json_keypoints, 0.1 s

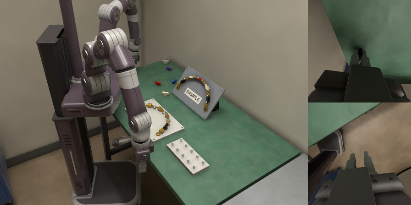R 249 -480 953, 0 0 -100, 22 -97 0, 26. L 170 427 873, -20 -5 -98, 23 -97 0, 10. Base. Camera 267 -1169 1753, 4 81 -59, 100 -4 1
{"right": {"points": [249.4, -479.6, 1072.6, 244.0, -457.5, 952.6, 254.2, -501.9, 952.6]}, "left": {"points": [194.7, 432.7, 990.6, 173.8, 412.3, 873.2, 166.9, 442.0, 873.3]}, "base": [0.0, 0.0, 0.000]}

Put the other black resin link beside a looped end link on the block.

{"left": {"points": [195.1, 432.7, 992.2, 173.1, 417.4, 874.8, 168.6, 436.9, 874.8]}}
